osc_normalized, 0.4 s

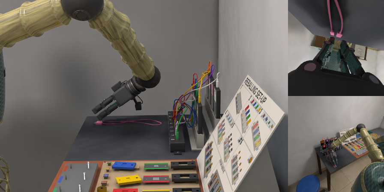R 537 -170 51, -73 35 -59, -43 -90 0, 20. Base. Camera 283 -1889 521, 23 94 -23, 97 -24 -3

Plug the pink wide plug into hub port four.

[0.008, -0.002, -0.104, 0.025, 0.034, 0.014, 0.64, 0.000, 0.000, 0.000]
